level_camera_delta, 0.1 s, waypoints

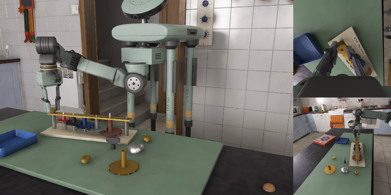R -385 277 988, 0 100 0, 75 0 66, 28. Base. Camera 395, 0 24 97, 100 0 0

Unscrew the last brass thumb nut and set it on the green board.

R500499500500418500495 B500500500
